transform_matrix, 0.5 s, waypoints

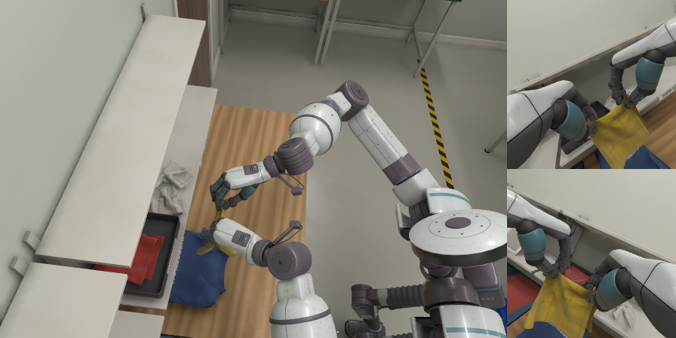R 791 -63 1233, 40 25 -88, 88 17 44, 0, tips 23 52 152, 30 72 155, 6 69 153. L 791 43 1232, 39 -26 -88, -87 20 -44, 0, tips 23 -52 151, 30 -69 154, 6 -66 152. Base. Camera 714 494 2194, 0 -59 -81, -99 -10 7
right matrix: -0.267 0.879 0.396 0.791 0.951 0.175 0.254 -0.063 0.154 0.444 -0.883 1.233; gripper: 0.000; thumb: 0.023 0.052 0.152; index: 0.030 0.072 0.155; middle: 0.006 0.069 0.153
left matrix: -0.290 -0.874 0.390 0.791 -0.945 0.197 -0.260 0.043 0.150 -0.444 -0.884 1.232; gripper: 0.000; thumb: 0.023 -0.052 0.151; index: 0.030 -0.069 0.154; middle: 0.006 -0.066 0.152
base: 0.000 0.000 0.000

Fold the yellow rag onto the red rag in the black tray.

right matrix: -0.267 0.879 0.396 0.791 0.951 0.175 0.254 -0.064 0.154 0.444 -0.882 1.233; thumb: 0.024 0.071 0.144; index: 0.029 0.055 0.148; middle: 0.007 0.065 0.151
left matrix: -0.289 -0.874 0.390 0.792 -0.946 0.197 -0.259 0.043 0.150 -0.443 -0.884 1.232; thumb: 0.024 -0.069 0.144; index: 0.030 -0.055 0.149; middle: 0.006 -0.063 0.150
base: 0.013 0.047 -0.002
